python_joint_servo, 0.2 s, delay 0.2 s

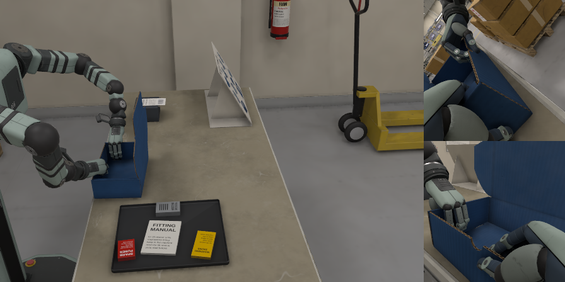R joints 91 33 20 120 -45 21 -56, 375 -28 58, -13 72 -68, 95 29 13, 0, tips 18 38 103, 16 47 105, 5 45 105, -10 40 101. L joints 60 50 99 100 48 -11 -137, 411 115 22, 0 -11 -99, 0 99 -11, 4, tips 13 -29 103, 18 -44 105, 3 -45 104, -10 -46 102. Torso joints 826. Base. Camera 747 -1431 975, 3 86 -50, 100 -4 -1
right.servo_j([1.590, 0.569, 0.349, 2.093, -0.789, 0.368, -0.970])
right.gripper.move(0.000)
right.move_thumb(0.018, 0.038, 0.103)
right.move_index(0.016, 0.047, 0.105)
right.move_middle(0.005, 0.045, 0.105)
right.move_ring(-0.010, 0.040, 0.101)
left.servo_j([1.052, 0.875, 1.720, 1.744, 0.841, -0.189, -2.388])
left.gripper.move(0.004)
left.move_thumb(0.013, -0.029, 0.103)
left.move_index(0.018, -0.044, 0.105)
left.move_middle(0.003, -0.045, 0.104)
left.move_ring(-0.010, -0.046, 0.102)
torso.move(0.826)
base.move(0.000, 0.000, 0.000)

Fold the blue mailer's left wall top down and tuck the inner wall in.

right.servo_j([1.584, 0.561, 0.349, 2.082, -0.775, 0.369, -0.957])
right.move_thumb(0.013, 0.069, 0.082)
right.move_index(0.016, 0.025, 0.092)
right.move_middle(0.004, 0.035, 0.099)
right.move_ring(-0.009, 0.036, 0.100)
left.servo_j([1.035, 0.858, 1.700, 1.706, 0.817, -0.189, -2.413])
left.gripper.move(0.000)
left.move_thumb(0.014, -0.036, 0.101)
left.move_index(0.017, -0.039, 0.103)
left.move_middle(0.004, -0.042, 0.103)
left.move_ring(-0.011, -0.043, 0.101)
torso.move(0.825)
